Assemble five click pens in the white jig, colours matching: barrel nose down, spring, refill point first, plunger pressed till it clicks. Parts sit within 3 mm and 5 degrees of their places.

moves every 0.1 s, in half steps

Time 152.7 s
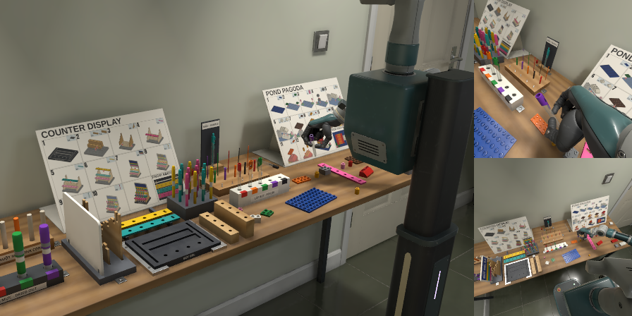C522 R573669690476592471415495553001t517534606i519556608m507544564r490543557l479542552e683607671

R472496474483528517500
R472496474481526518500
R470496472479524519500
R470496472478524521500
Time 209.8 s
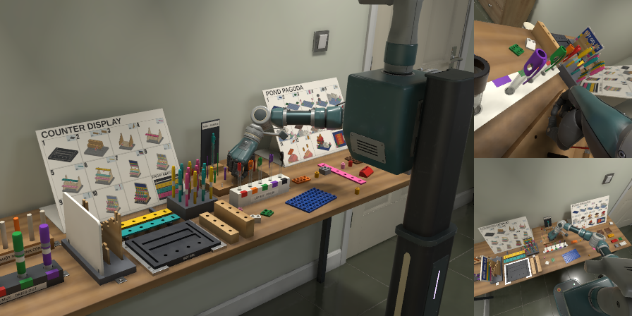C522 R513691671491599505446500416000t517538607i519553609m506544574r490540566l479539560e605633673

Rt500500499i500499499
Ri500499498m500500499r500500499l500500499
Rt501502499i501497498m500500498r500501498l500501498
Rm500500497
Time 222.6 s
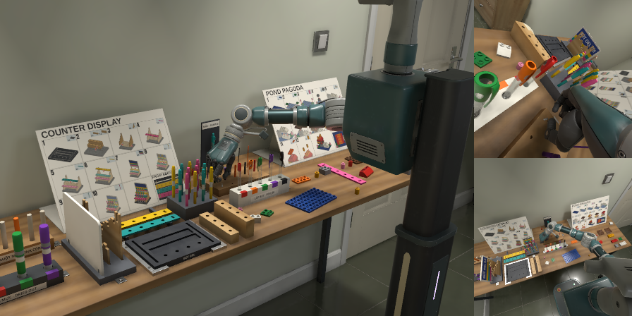C522 R496687658491600505446499416005t518532607i518561608m507543574r490541566l478539559e590630667

hold
R500508497503500500500
R500518497
R500520497
R500516497
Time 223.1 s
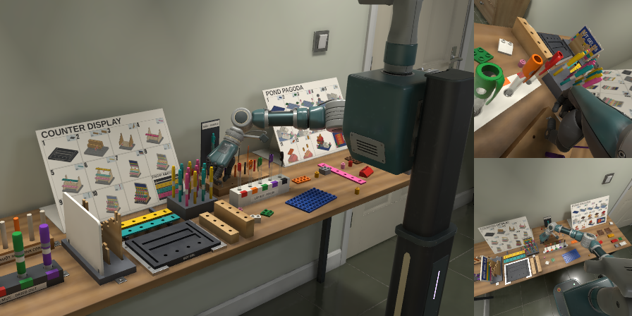C522 R496690658491599506446500416005t518532607i518561608m507543574r490541566l478539559e590631666

R500510497
hold
hold
hold
Rt500505500i501495500
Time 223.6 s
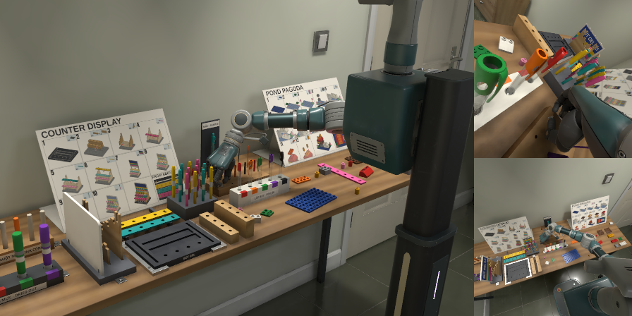C522 R496691658491599506446500416005t518533607i518561608m507543574r490541566l478539559e590631666

hold
Ri500494500
Ri500495500
Rt500501500i500495500
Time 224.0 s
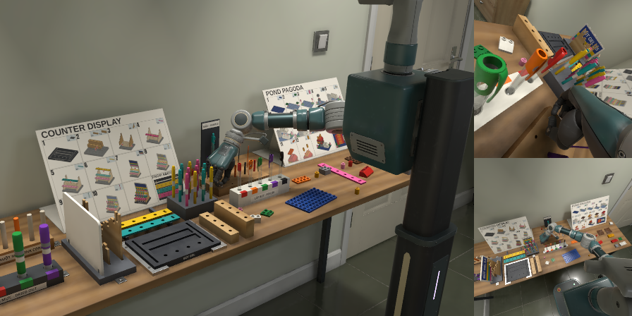C522 R496691658491599506446500416000t518537607i519554609m507543574r490541566l478539559e590631666

Rt500502500i501496499
Rt500503500
Rt500501498m500500499r500500499
Ri500498498m500500498r500500498l501500499
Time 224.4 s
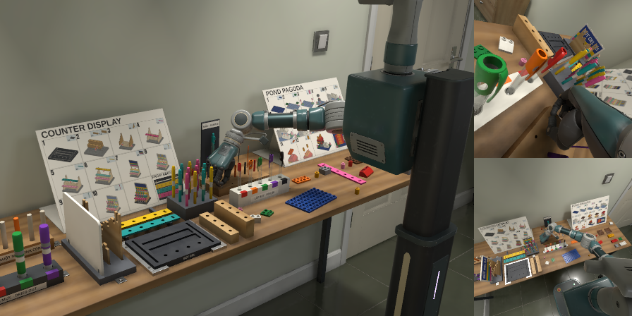C522 R496691658491599506446500416000t517538607i519552609m507543573r490541565l478539559e590631666

Rm500500497l501500498
Rt500501499r500500498
hold
hold
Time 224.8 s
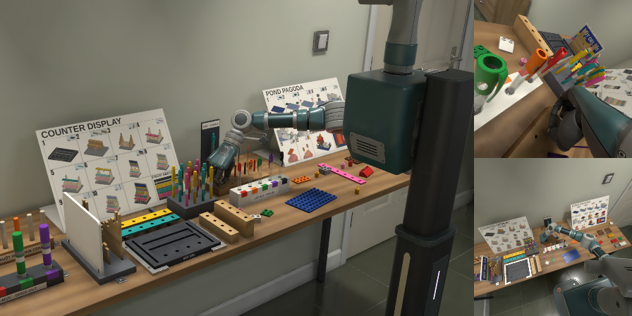C522 R496691658491599506446500416000t517537606i519552608m507544571r490541563l479539557e590631666

R500484497
R503466493
R508444487
R515430480
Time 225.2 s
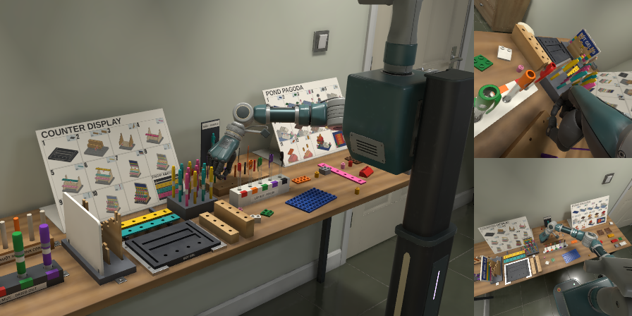C522 R497683656491599506446500416000t517537606i519552608m507544571r490540563l479539557e592630668

R521418471e524472530
R528414463e526470530
R530414459e524470527
R532418455e522472524
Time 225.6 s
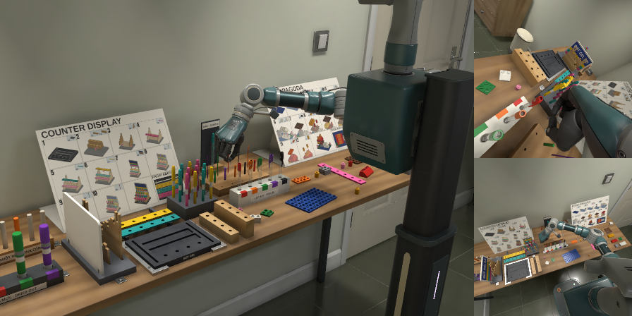C522 R503664648491599506446500416000t517537606i519552608m507544571r490540563l479539557e598623675

R534428451
R535444453
R526480464
R514512478
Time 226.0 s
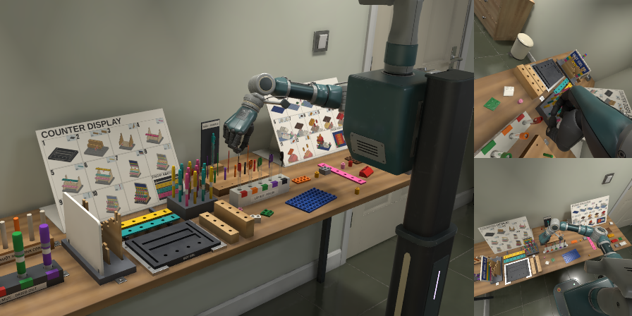C522 R510656640491599506446501416000t517537606i519552608m507544571r490540563l479539557e602620678

R505518489
hold
hold
hold
R497510500498500501500
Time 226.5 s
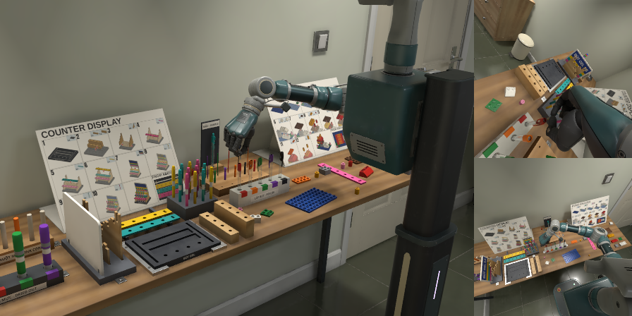C522 R510658640492599506446500416000t517537606i519552608m507544571r490540563l479539557e603621678

R496518501
R496520501
R499516498
R500516497
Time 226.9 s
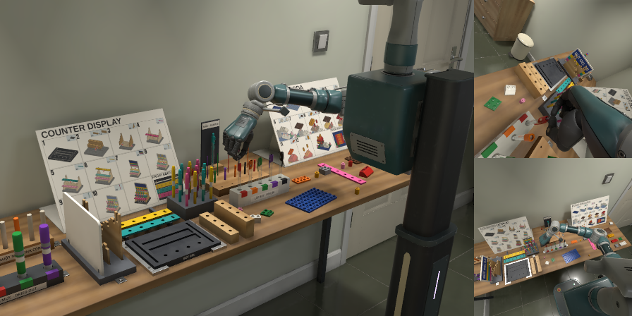C522 R509662640491599505446499416000t517537606i519552608m507544571r490541563l479539557e603624677

R500516497
R500510497
hold
R500500497
hold
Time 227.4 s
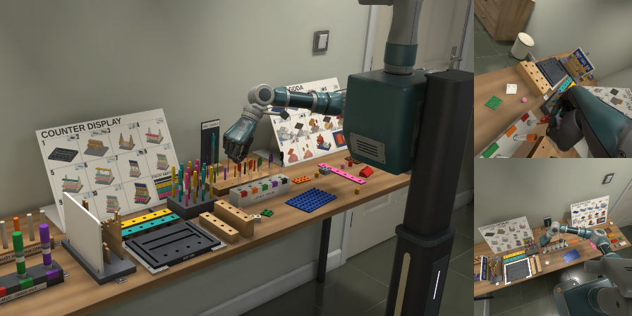C522 R509664640491599505446499416000t517537606i519552608m507544571r490541563l479539557e603625677

Rt501501500i500499500m500500499r500500499l500500499
Rm500500499
Rt500499500i500501500m500500501r500500501l500500501
Ri500502500m500500501r500500501l500500501
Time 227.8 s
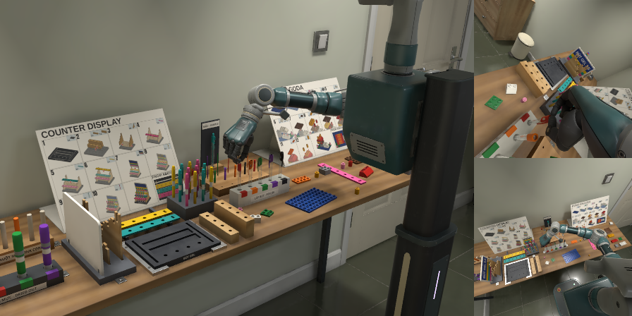C522 R510664640491599505446499416000t518537606i519552608m507544571r490540563l479539557e603625677

Rt500497500i500503500
Rt500494500i499508500m500500501r500500501l500500501
Rt500496501m500500502r500500502
Rt500499501i499505500l500500501
